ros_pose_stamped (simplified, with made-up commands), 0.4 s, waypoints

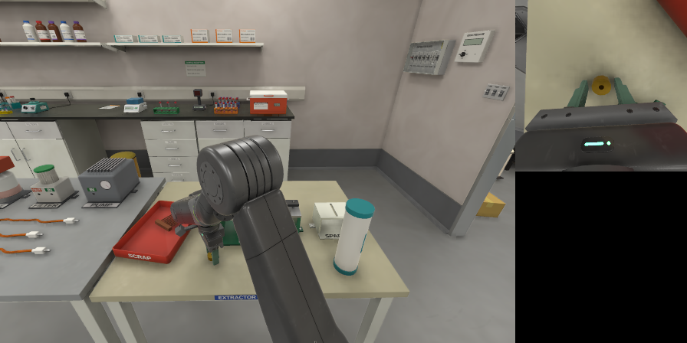R 232 532 16, 0 0 -100, 34 94 0, 49. Camera -99 61 625, 69 56 -46, 63 -77 0
pose: {position: {x: 0.2316, y: 0.5321, z: 0.0156}, orientation: {x: 0.171, y: 0.985, z: 0.000, w: 0.000}}
gripper: {position: 0.0491}

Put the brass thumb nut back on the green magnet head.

pose: {position: {x: 0.2323, y: 0.5327, z: 0.0160}, orientation: {x: 0.171, y: 0.985, z: 0.000, w: 0.000}}
gripper: {position: 0.0091}
